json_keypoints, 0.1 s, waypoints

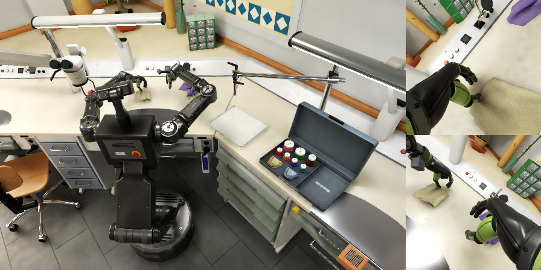R 590 -104 156, 2 22 -97, 95 30 9, 41, tips 15 19 124, 24 75 125, 7 75 125, -10 40 66, -22 39 60. L 723 141 33, 12 -6 -99, -90 40 -14, 30, tips 15 -24 124, 24 -69 125, 7 -69 125, -10 -40 66, -21 -39 59. Base. Camera -938 -536 1235, 69 10 -71, 8 -99 -6
{"right": {"points": [587.8, -131.2, 273.4, 561.4, -113.6, 153.7, 619.3, -95.0, 159.3], "thumb": [14.5, 19.0, 124.0], "index": [23.8, 75.2, 125.3], "middle": [6.8, 75.0, 125.3], "ring": [-9.8, 40.0, 66.1], "little": [-21.6, 38.8, 59.6]}, "left": {"points": [708.1, 148.7, 152.0, 700.1, 151.2, 29.8, 745.3, 131.1, 36.6], "thumb": [15.2, -24.2, 124.2], "index": [23.5, -69.1, 125.1], "middle": [6.5, -69.1, 125.3], "ring": [-9.8, -40.0, 65.7], "little": [-21.3, -39.3, 59.5]}, "base": [0.0, 0.0, 0.000]}

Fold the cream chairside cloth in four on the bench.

{"right": {"points": [588.1, -132.1, 273.2, 561.2, -113.3, 153.8, 619.1, -94.8, 159.3], "thumb": [14.7, 18.7, 124.0], "index": [23.8, 74.4, 125.3], "middle": [6.8, 75.2, 125.3], "ring": [-9.8, 39.9, 65.6], "little": [-21.4, 38.8, 59.7]}, "left": {"points": [707.2, 149.2, 191.9, 699.9, 151.3, 69.5, 745.4, 131.0, 76.8], "thumb": [14.5, -23.8, 124.3], "index": [23.7, -70.0, 125.0], "middle": [6.3, -70.0, 125.3], "ring": [-9.9, -40.7, 65.3], "little": [-21.0, -39.2, 59.4]}, "base": [-0.2, 0.0, 0.000]}
